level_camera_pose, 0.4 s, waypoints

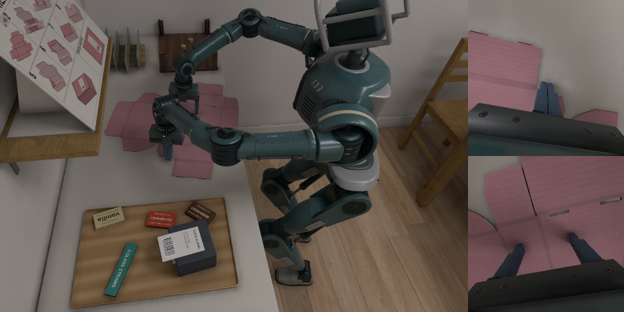R -144 939 1086, 0 100 0, 100 0 -6, 84. L -177 928 821, -1 99 -16, -100 0 8, 0. Base. Camera 953, 4 74 67, 100 -6 0
R464735522500600500600500494084 L456732455499599484400500508000 B500500500

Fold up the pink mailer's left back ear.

R464739522499600500600501494084 L454737455498599484400500508005
